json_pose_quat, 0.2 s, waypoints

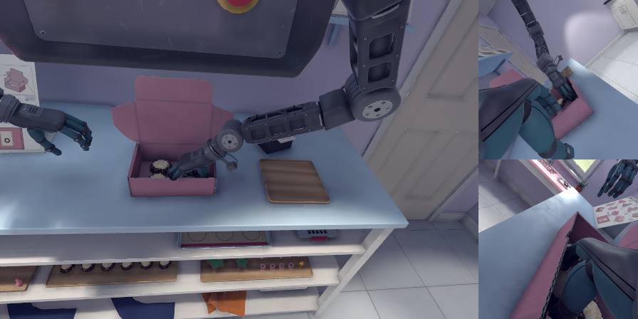R 213 -32 18, 11 3 -99, 3 100 3, 78, tips 14 1 124, 24 94 126, 6 95 125, -10 41 60. L 218 274 153, 13 -32 -94, 6 95 -31, 62, tips 15 -8 125, 21 -86 126, 4 -86 125, -13 -86 122. Base. Camera -376 -10 624, 74 -21 -64, -16 -98 13
{"right": {"position": [0.213, -0.032, 0.018], "rotation": [0.056, 0.016, 0.998, 0.014], "gripper": 0.078, "thumb": [0.014, 0.001, 0.124], "index": [0.024, 0.094, 0.126], "middle": [0.006, 0.095, 0.125], "ring": [-0.010, 0.041, 0.060]}, "left": {"position": [0.218, 0.274, 0.153], "rotation": [0.072, 0.020, 0.984, -0.161], "gripper": 0.062, "thumb": [0.015, -0.008, 0.125], "index": [0.021, -0.086, 0.126], "middle": [0.004, -0.086, 0.125], "ring": [-0.013, -0.086, 0.122]}, "base": [0.000, 0.000, 0.000]}

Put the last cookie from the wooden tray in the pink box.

{"right": {"position": [0.215, -0.033, 0.017], "rotation": [0.059, 0.015, 0.998, 0.012], "gripper": 0.084, "thumb": [0.016, -0.005, 0.124], "middle": [0.006, 0.094, 0.125], "ring": [-0.010, 0.040, 0.065]}, "left": {"position": [0.224, 0.273, 0.152], "rotation": [0.073, 0.011, 0.983, -0.169], "thumb": [0.015, -0.010, 0.125], "ring": [-0.013, -0.085, 0.122]}}
